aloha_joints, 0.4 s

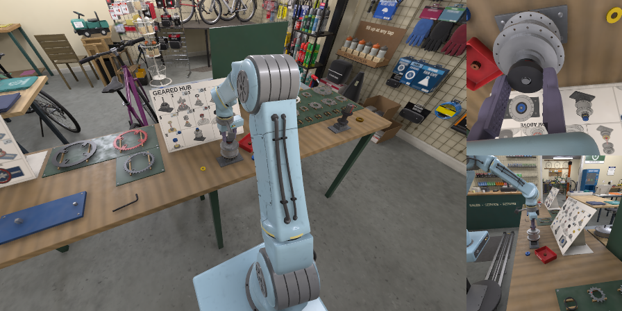R joints 12 31 6 96 -21 63 -26, 579 -66 140, 0 1 -100, -9 100 1, 37. Torso joints 531. Camera 14 151 641, 65 -29 -71, -41 -91 0
[0.204, 0.537, 0.108, 1.667, -0.361, 1.107, -0.462, 0.51, 0.531]

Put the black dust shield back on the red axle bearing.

[0.256, 0.540, 0.177, 1.698, -0.398, 1.074, -0.702, 0.00, 0.531]
